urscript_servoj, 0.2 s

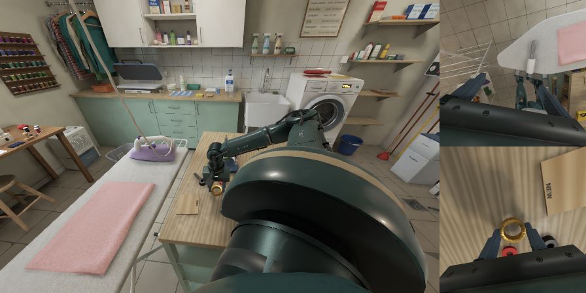R joints 45 89 -73 109 -101 64 -97, 327 -455 33, 0 -1 -100, 86 50 0, 51. L joints -24 137 37 88 132 -94 25, 436 321 427, 0 0 -100, 0 -100 0, 110. Torso joints 477. Base. Head -58 33. Camera 76 -76 564, 44 -71 -55, -85 -53 0
servoj([0.7880, 1.5486, -1.2794, 1.9032, -1.7669, 1.1179, -1.6983]) # right
rq_move(138) # right
servoj([-0.4140, 2.3865, 0.6453, 1.5409, 2.3001, -1.6468, 0.4326]) # left
rq_move(0) # left
set_torso([0.477])
set_base([0.000, 0.000, 0.0000])
set_head([-1.0168, 0.5800])

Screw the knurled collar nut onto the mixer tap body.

servoj([0.8467, 1.6153, -1.2028, 1.9496, -1.6851, 1.2332, -1.7628]) # right
rq_move(161) # right
